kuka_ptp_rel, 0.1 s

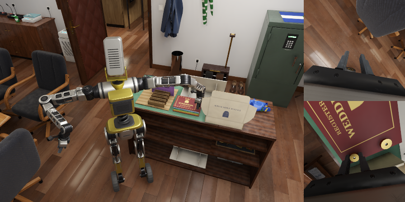R joints 66 120 -117 75 -59 49 79, 24 -691 877, 0 0 -100, 66 -75 0, 26. L joints 107 90 86 121 -61 -95 63, -210 485 971, 5 46 -89, 99 8 9, 33. Torso joints 468. Base. Camera -1320 79 2170, 75 -19 -63, -26 -97 -2

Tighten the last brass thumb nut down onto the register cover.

R: PTP_REL {A1 -0.16, A2 -0.14, A3 0.03, A4 -0.10, A5 0.27, A6 0.00, A7 0.83}
R: GRIP(0.4)
